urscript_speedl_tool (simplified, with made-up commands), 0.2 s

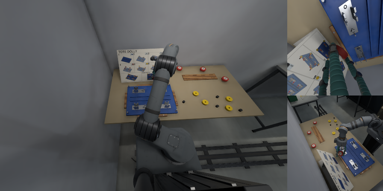R 100 618 638, -26 94 22, 23 28 -93, 69. Base. Camera 737, 0 83 56, 100 0 0

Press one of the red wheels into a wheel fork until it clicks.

speedl(in_tool([-0.182, 0.039, 0.021, -0.67, 0.13, 0.27]), a=5)
rq_move(196)
set_base([0.000, 0.000, 0.00])
